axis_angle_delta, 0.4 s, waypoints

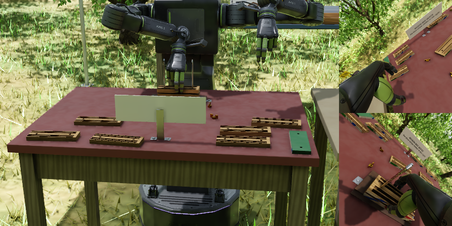R 315 7 57, 0 -2 -100, 100 3 0, 50, tips 15 15 124, 24 80 125, 6 80 125, -11 43 56, -22 42 51. L 409 326 213, -1 -3 -100, -100 -1 1, 69, tips 15 -4 125, 24 -89 125, 6 -89 125, -10 -40 66, -21 -39 59. Base. Camera 2244 297 616, -93 -16 -32, -17 99 -2

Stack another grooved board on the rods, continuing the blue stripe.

right position: 0.1 0.0 -0.6; rotation: 0.38 -0.80 -0.47 0.1; gripper: 5.2; thumb: 0.0 -0.2 0.0; index: 0.0 0.2 0.0; middle: 0.0 0.2 0.0; ring: 0.0 0.0 0.0; little: 0.1 0.0 0.0
left position: 0.0 0.0 0.0; gripper: 7.0; thumb: 0.0 0.0 0.0; index: 0.0 0.0 0.0; middle: 0.0 -0.1 0.0; ring: 0.0 0.0 0.0; little: 0.0 0.0 0.0
base: 0.0 0.0 0.0
